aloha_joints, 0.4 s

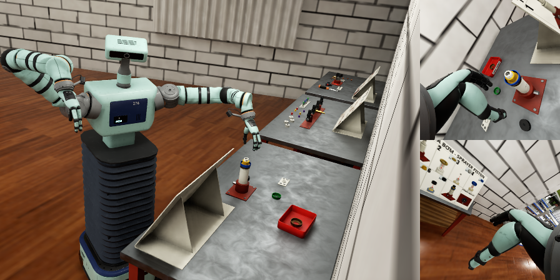R joints 26 134 3 113 140 -69 49, 419 -337 353, 0 0 -100, 100 0 0, 81, tips 13 -10 103, 18 89 104, 3 90 105. L joints 66 83 -41 96 100 -82 53, 570 375 203, 1 0 -100, -100 3 -1, 57, tips 12 -4 104, 18 -74 106, 3 -74 105. Torso joints 231. Base. Camera 1616 -657 850, -72 56 -40, 57 81 10
[1.151, 1.447, -0.718, 1.675, 1.748, -1.431, 0.925, 0.71, 0.012, -0.004, 0.104, 0.018, -0.074, 0.106, 0.003, -0.074, 0.105, 0.459, 2.343, 0.044, 1.966, 2.446, -1.213, 0.856, 1.00, 0.013, -0.010, 0.103, 0.018, 0.089, 0.104, 0.003, 0.090, 0.105, 0.231, 0.000, 0.000, 0.000]

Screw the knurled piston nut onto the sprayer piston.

[0.907, 1.505, -0.729, 1.766, 1.549, -1.183, 0.961, 0.71, 0.013, -0.004, 0.105, 0.017, -0.074, 0.106, 0.003, -0.074, 0.105, 0.458, 2.344, 0.045, 1.966, 2.446, -1.213, 0.857, 1.00, 0.013, -0.010, 0.103, 0.018, 0.089, 0.104, 0.003, 0.090, 0.105, 0.230, 0.000, 0.000, 0.000]
